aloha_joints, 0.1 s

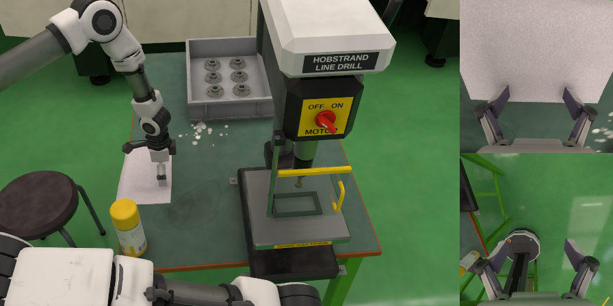R joints 128 0 66 0 -63 0, 679 -248 1047, 0 0 -100, 0 -100 0, 96. L joints 112 35 101 -60 -15 26, 466 449 742, -1 0 -100, 0 100 0, 95. Torso joints 663. Camera 592 -428 1732, 6 69 -72, 100 -9 0
[1.950, 0.606, 1.756, -1.040, -0.253, 0.451, 0.98, 2.240, -0.001, 1.145, -0.002, -1.093, 0.003, 1.00, 0.663]

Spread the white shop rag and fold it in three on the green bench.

[1.906, 0.535, 1.626, -0.642, -0.284, 0.100, 0.98, 2.239, -0.001, 1.142, -0.002, -1.095, 0.003, 1.00, 0.663]
